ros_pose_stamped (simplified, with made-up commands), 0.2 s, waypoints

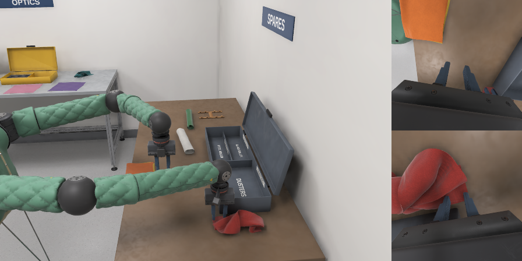R 1056 -175 814, 0 0 -100, -100 1 0, 32. L 836 -5 943, 0 0 -100, 100 -2 0, 33. Base. Camera 928 -1254 1686, 4 91 -42, 100 -5 -2
right_pose: {position: {x: 1.0565, y: -0.1750, z: 0.8136}, orientation: {x: -0.703, y: 0.711, z: 0.001, w: 0.001}}
right_gripper: {position: 0.0321}
left_pose: {position: {x: 0.8365, y: -0.0051, z: 0.9425}, orientation: {x: 0.713, y: 0.701, z: -0.001, w: 0.001}}
left_gripper: {position: 0.0328}
base: {forward: 0.0000, left: 0.0000, turn_left: 0.000}

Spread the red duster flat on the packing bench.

right_pose: {position: {x: 1.0570, y: -0.1747, z: 0.8120}, orientation: {x: -0.703, y: 0.711, z: 0.000, w: 0.003}}
right_gripper: {position: 0.0179}
left_pose: {position: {x: 0.8366, y: -0.0052, z: 0.9431}, orientation: {x: 0.713, y: 0.701, z: 0.005, w: 0.005}}
base: {forward: 0.0000, left: -0.0004, turn_left: 0.000}
